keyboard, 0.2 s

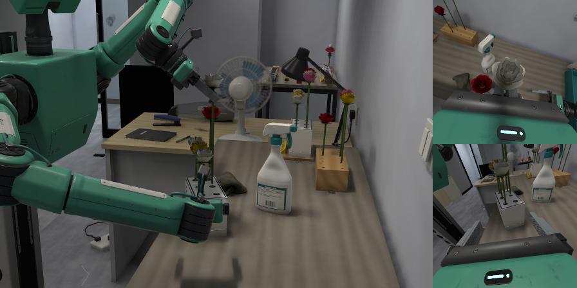R -35 492 1144, 1 25 97, 100 -2 -1, 110. L -2 268 1327, 75 67 1, 1 0 -100, 5. Base. Camera 630, 0 29 96, 100 -1 0

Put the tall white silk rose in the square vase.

L> a1 f10
